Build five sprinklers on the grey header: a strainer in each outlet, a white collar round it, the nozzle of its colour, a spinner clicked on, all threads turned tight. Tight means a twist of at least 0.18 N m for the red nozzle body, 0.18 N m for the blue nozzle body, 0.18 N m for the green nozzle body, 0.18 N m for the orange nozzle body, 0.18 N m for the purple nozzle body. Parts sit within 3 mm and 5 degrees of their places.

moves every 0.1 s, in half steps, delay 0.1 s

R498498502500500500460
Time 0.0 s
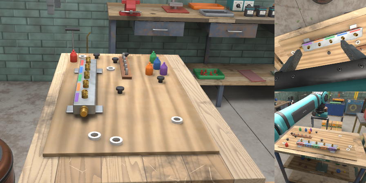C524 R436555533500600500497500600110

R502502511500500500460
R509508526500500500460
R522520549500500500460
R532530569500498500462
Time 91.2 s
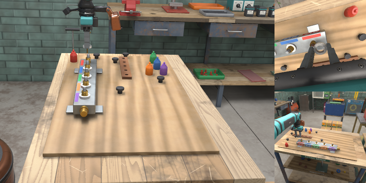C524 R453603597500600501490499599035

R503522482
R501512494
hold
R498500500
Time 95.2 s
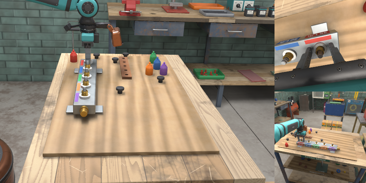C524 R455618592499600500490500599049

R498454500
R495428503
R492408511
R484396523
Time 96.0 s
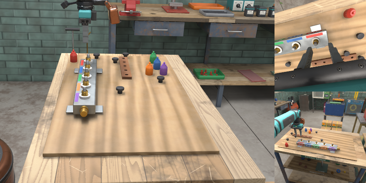C524 R451595599501600500490500599045

R438522596
R440550593
R446564584
R455570571
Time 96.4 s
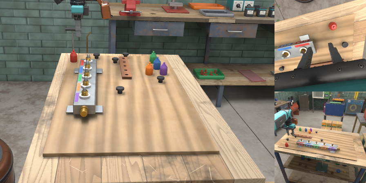C524 R441597615501600500490501599045

R463568556
R475560538
R484550521
R492534511
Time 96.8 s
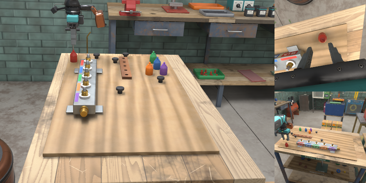C524 R434609626500600500490500599045

R495520503
R498506500
hold
hold
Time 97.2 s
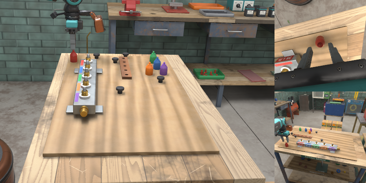C524 R433614628500600500490500599045

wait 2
R498512500
R498528500
R498548500
R498558500
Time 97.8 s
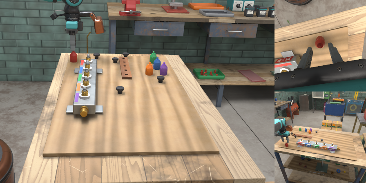C524 R433616628500600500490500599045

R498556500
R498548498
R498530498
R498518498
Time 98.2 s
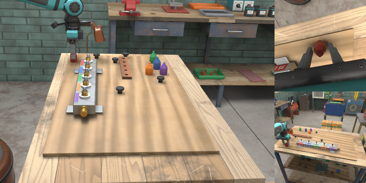C524 R433626628500600500490500599045

hold
hold
hold
R498498500500500500479
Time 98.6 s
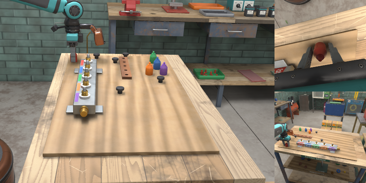C524 R433629628500600500490500599045

hold
hold
hold
R499488496
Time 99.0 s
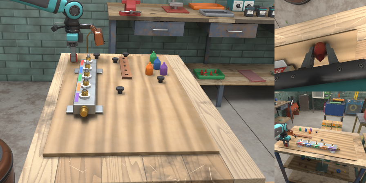C524 R433629628500600500490500599031

R502472490
R513452476
R524436456
R538428434
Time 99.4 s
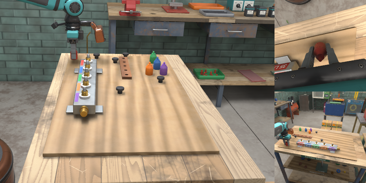C524 R435624626500600500490500599031

R548422417
R556426404
R559430399
R559442399
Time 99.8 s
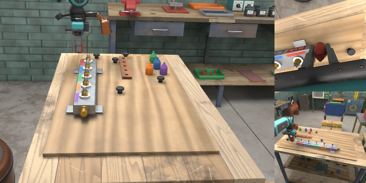C524 R445609609500600501490499599031

R556454404
R545474419
R533498441
R519514463
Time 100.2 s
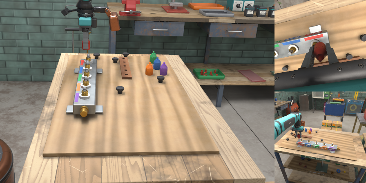C524 R453604595500600501490499599031

R509518483
hold
R498504500
R498500500
